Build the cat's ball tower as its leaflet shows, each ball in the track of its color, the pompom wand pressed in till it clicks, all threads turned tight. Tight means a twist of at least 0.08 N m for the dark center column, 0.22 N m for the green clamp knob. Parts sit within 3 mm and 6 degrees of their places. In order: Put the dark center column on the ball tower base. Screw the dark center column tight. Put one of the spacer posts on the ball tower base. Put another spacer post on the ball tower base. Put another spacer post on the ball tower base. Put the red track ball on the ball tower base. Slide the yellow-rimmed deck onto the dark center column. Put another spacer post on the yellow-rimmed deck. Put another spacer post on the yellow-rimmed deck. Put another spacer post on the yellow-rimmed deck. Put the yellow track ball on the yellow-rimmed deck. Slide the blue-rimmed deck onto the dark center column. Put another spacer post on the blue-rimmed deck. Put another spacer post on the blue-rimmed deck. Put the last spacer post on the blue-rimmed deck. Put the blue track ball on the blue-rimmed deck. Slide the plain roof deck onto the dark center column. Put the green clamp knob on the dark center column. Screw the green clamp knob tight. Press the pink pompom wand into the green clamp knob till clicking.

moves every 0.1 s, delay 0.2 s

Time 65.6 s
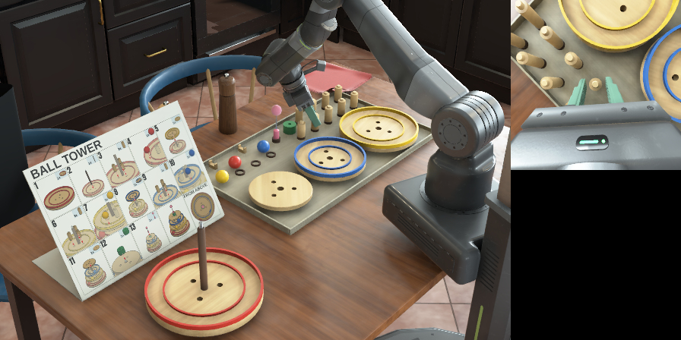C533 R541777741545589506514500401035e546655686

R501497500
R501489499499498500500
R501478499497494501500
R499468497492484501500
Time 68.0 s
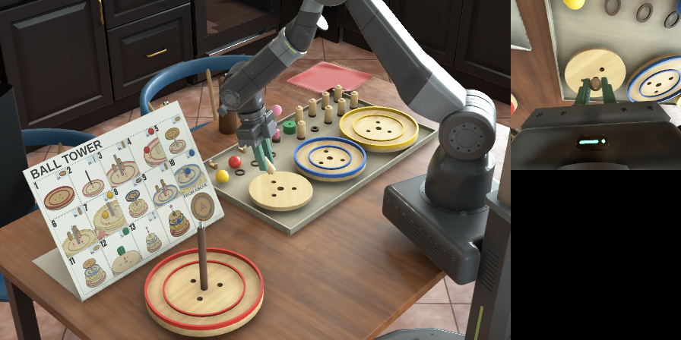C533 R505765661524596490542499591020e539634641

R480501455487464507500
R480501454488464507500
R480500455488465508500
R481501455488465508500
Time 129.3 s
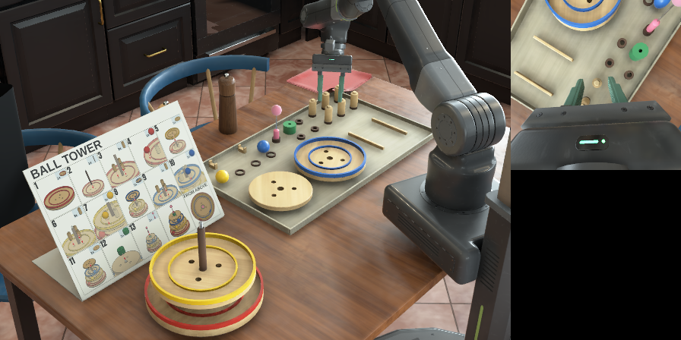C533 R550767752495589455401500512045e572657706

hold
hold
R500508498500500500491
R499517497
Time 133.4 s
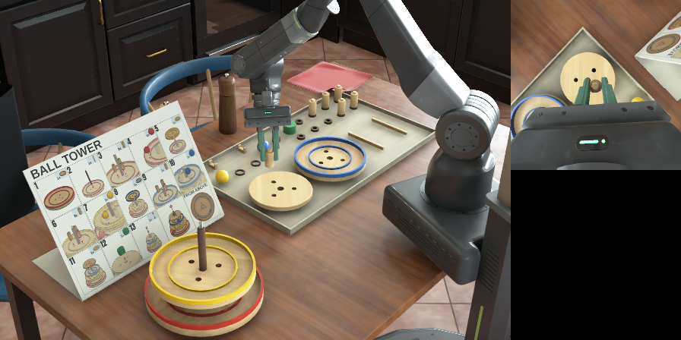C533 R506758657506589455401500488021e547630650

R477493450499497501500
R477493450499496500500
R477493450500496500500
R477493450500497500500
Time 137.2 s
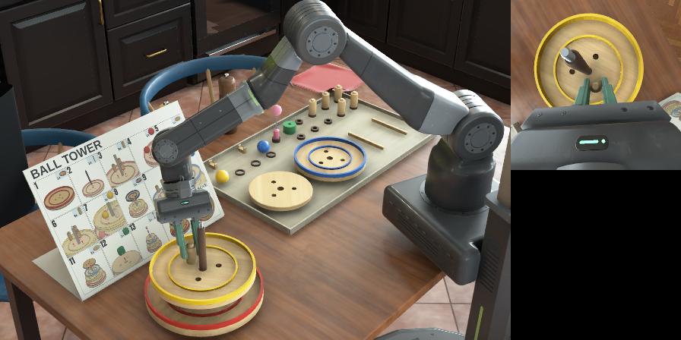C533 R467761572516589457406500465021e528648601

hold
hold
R500492501
R500479501
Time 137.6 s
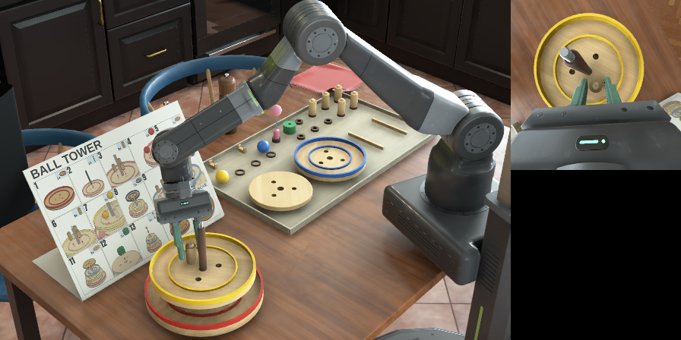C533 R467762572516589457406500465031e528648601

R503470505500501500505
R507468513500504500500
R511475525500506500500
R516488539500506500500
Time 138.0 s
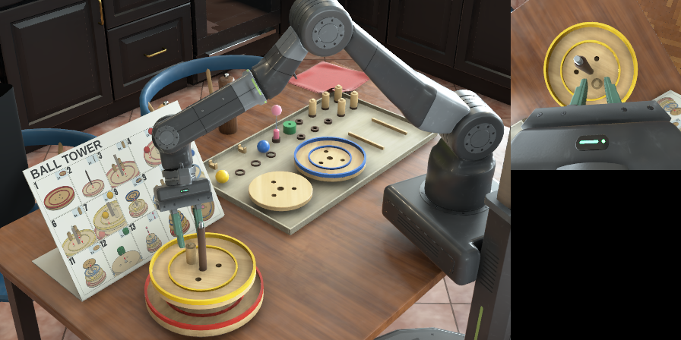C533 R467753573515589457406500466031e531643602

R519497548500507500500
R520500551500507500500
R521500550500507500500
R521500550500506500500
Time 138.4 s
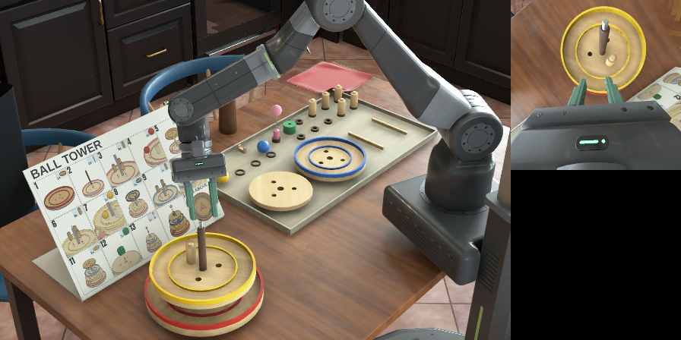C533 R473748590511589455403500476036e537635610

R521499550501506500500
R521500550501507500500
R521499550500507500500
R521500550500507499500
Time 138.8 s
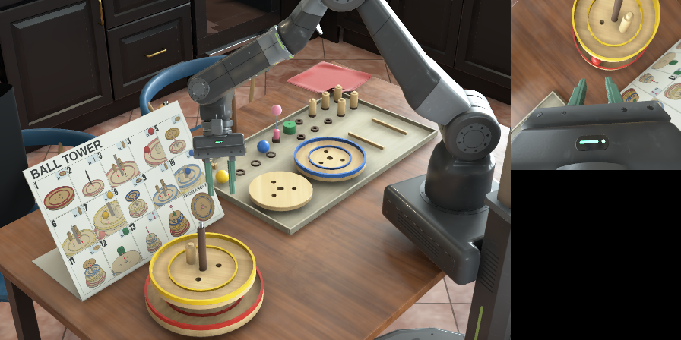C533 R482748612506589455401499486036e542629622

R521500550501507499500
R521500549501507500500
R521499549500506500500
R521499550500506500500
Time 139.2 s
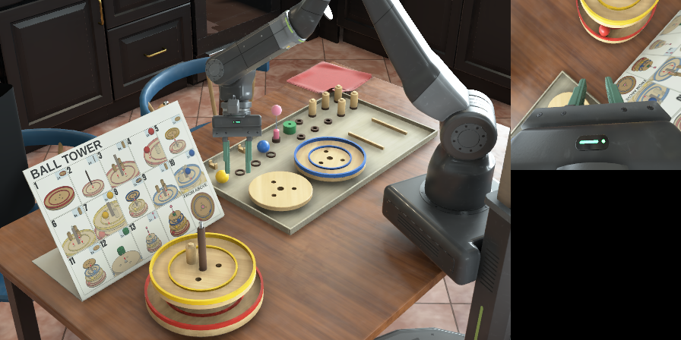C533 R490748634502589454400500497036e546627634

R521500550501507500500
R521500549501507500500
R521499549500507500500
R521499550500507500500
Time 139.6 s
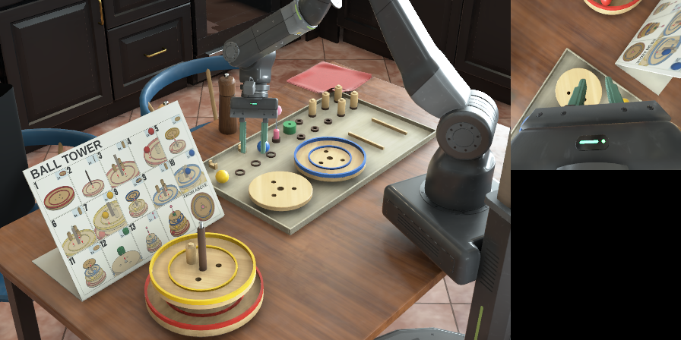C533 R498748656497589455400500507036e551626645

R521499550500507500500
R521500549501507499500
R521500550501506499500
R521500549500506500500
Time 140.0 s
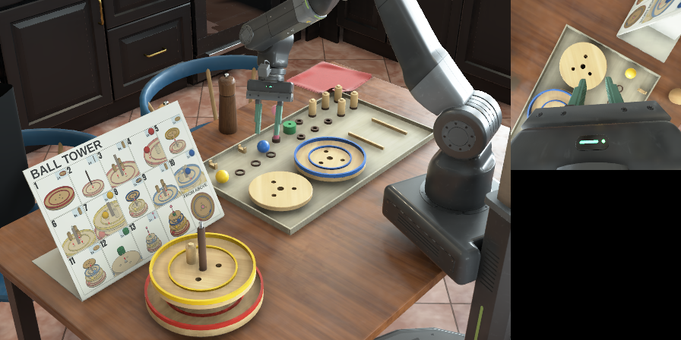C533 R506748677492589455402500517036e555626657

R521499550500507500500
R521499549501507500500
R521500549501507500500
R521499549500507500500
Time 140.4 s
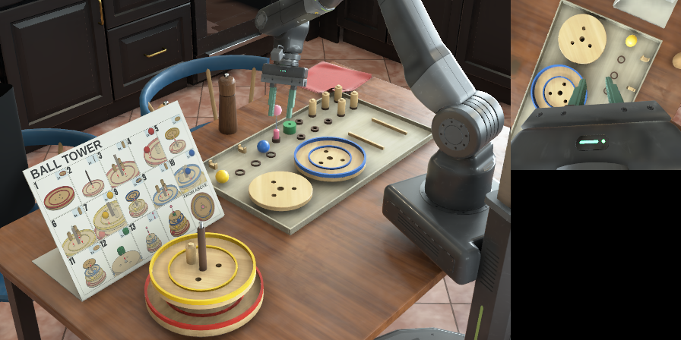C533 R515748699488589456404500527036e560629669

R521500550500507500500
R520500550501507500500
R521500549500507500500
R521499549500507500500
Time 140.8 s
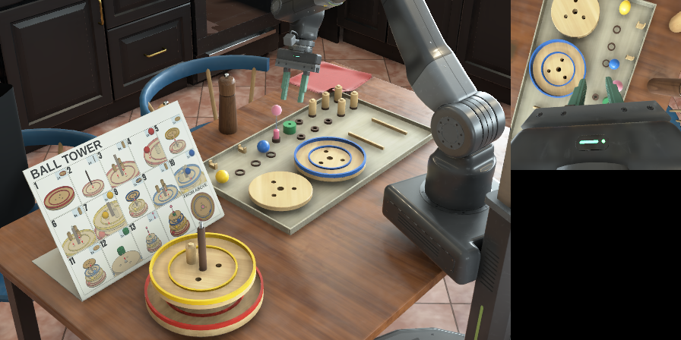C533 R523748721483589457407500537036e564634681

R521499550501507500500
R520500549501507500500
R520502548500507500500
R520506548500507500500
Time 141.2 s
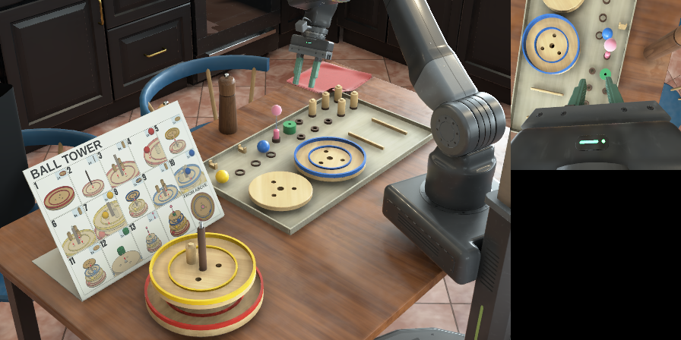C533 R531748743479589460411500546036e570641693

R516518538500508500500
R508536521501508500500
R502541507501506500500
R500532501
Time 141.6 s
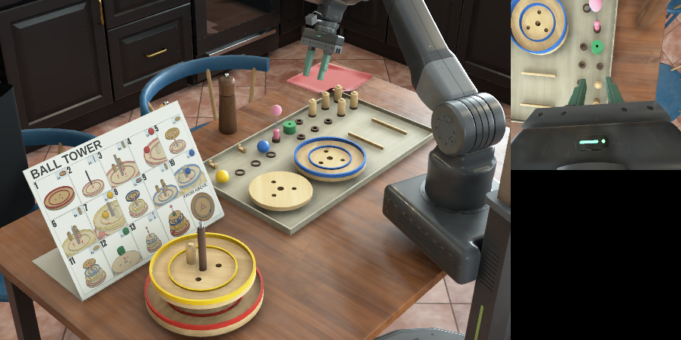C533 R538754761475589462417501556036e574653705

R500519499
R500507498501501500500
R500501499
R500499499500500500500
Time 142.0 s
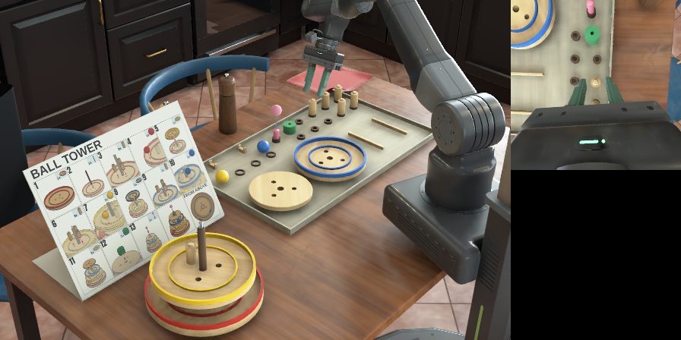C533 R539766762473589463419500559036e573660709

hold
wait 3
R500499498
hold
hold
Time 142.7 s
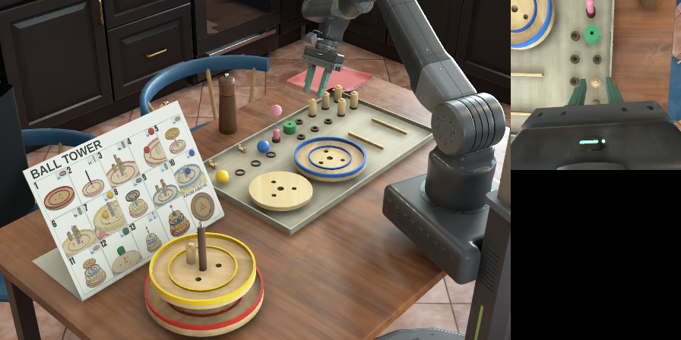C533 R539767762473589463420500560036e573660709

hold
R500508499
R499517498
R499521497
